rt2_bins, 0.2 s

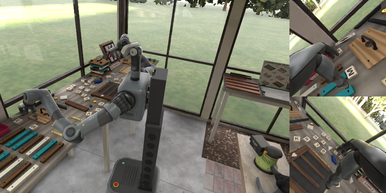R 361 -487 1166, 0 0 -100, 100 0 0, 96, tips 17 -13 122, 29 106 124, 6 107 125, -18 107 121. L 693 226 972, 0 1 -100, -96 28 0, 86, tips 17 5 124, 28 -97 125, 6 -99 125, -13 -40 67. Base. Camera -161 1059 1744, 11 -85 -51, -98 -17 8

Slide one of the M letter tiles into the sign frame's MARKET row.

0 128 128 128 128 128 128 0 128 128 128 128 128 128 128 128 128 128 128 128 128 128 99 128 128 128 75 128 124 128 127 135 128 128 134 128 128 128 128 128 128 128
